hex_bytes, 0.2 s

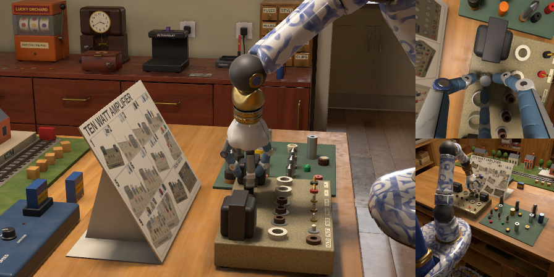R 89 491 1325, 4 95 30, 89 10 -45, 33, tips 0 -25 146, 21 13 146, -21 12 147. Base. Camera 594, 0 30 96, 100 0 0

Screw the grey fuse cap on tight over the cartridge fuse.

7FF80484880B80752CC5780080E8007F17F98008167F9800800800800
